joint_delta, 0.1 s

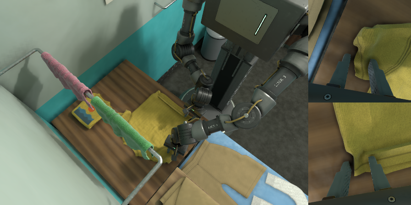R joints 16 -2 -70 85 40 -91 28, 387 25 779, 23 -6 -97, 1 -100 6, 32. L joints 60 2 -90 43 -56 -26 137, 607 88 779, 21 1 -98, 24 -97 4, 32. Torso joints 861. Base. Camera 854 218 1882, -32 -33 -89, -68 73 -2

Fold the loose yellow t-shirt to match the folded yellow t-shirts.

R497499506496497505497500 L498497498490505503494500
